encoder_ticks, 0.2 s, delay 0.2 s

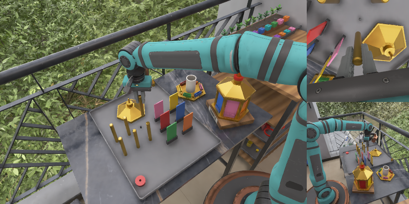R joints -31 4 103 0 73 61, 599 327 889, -1 0 -100, 50 86 0, 15. Camera 4 480 1479, 67 -24 -71, -40 -91 -8
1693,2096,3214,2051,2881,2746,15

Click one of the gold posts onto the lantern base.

1808,2093,3174,2049,2926,2632,0
